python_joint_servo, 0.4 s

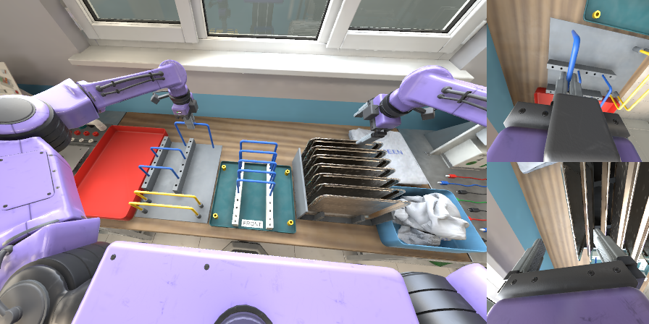R joints 149 57 27 102 -53 -72 -41, 554 -369 1114, 31 -1 -95, -95 1 -31, 94. L joints 110 41 61 80 -45 -93 -30, 589 264 1041, 0 0 -100, -100 0 0, 8. Torso joints 830. Base. Head 5 58. Camera 120 5 1531, 53 5 -85, 9 -100 0
right.servo_j([2.596, 1.001, 0.477, 1.777, -0.929, -1.256, -0.719])
right.gripper.move(0.094)
left.servo_j([1.921, 0.720, 1.060, 1.393, -0.779, -1.620, -0.519])
left.gripper.move(0.008)
torso.move(0.830)
base.move(0.000, 0.000, 0.000)
head.move(0.086, 1.012)

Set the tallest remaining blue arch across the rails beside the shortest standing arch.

right.servo_j([2.596, 1.001, 0.477, 1.776, -0.928, -1.256, -0.721])
left.servo_j([2.061, 0.814, 1.006, 1.865, -0.846, -1.544, -0.204])
left.gripper.move(0.000)
